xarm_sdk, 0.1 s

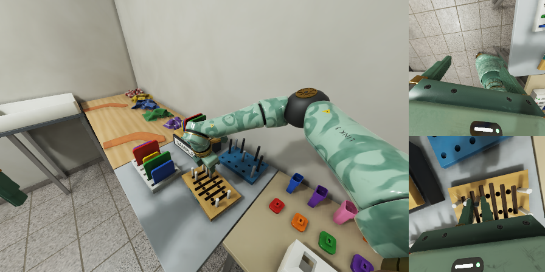R 532 -205 88, 7 -29 -96, -98 -21 -1, 18. L 449 301 283, -1 0 -100, 0 -100 0, 110. Base. Head -22 35. Camera 182 -33 529, 76 -31 -58, -38 -93 0
right.set_servo_cartesian([531.9, -204.7, 88.3, -179.7, -17.1, -77.7])
right.set_gripper_position(137)
left.set_servo_cartesian([448.8, 301.0, 282.9, -179.7, 0.5, 0.0])
left.set_gripper_position(850)
base.move(0.0, 0.0, 0.0)
head.move(-22.3, 35.2)

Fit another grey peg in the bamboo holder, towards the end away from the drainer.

right.set_servo_cartesian([531.5, -204.2, 95.7, -179.7, -17.1, -77.7])
left.set_servo_cartesian([448.6, 301.1, 282.7, -179.7, 0.5, 0.0])
head.move(-22.4, 35.2)
